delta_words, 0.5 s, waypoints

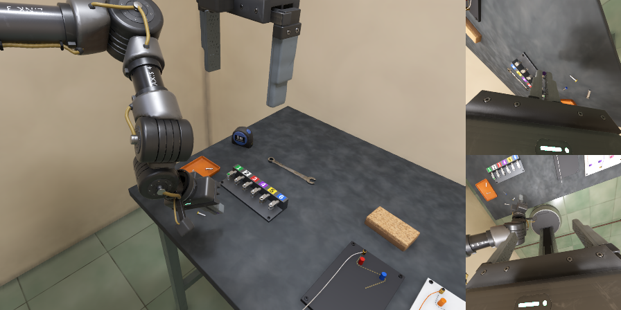R 12 142 335, 0 100 0, 61 0 -79, 110. L -32 527 466, 50 81 31, -86 46 21, 7. Camera 1420, 1 62 79, 100 -1 0

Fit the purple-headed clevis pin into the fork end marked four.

R near 1 L down 1 near 1 tipnear 32 ccw 51 tipright 20 close 7
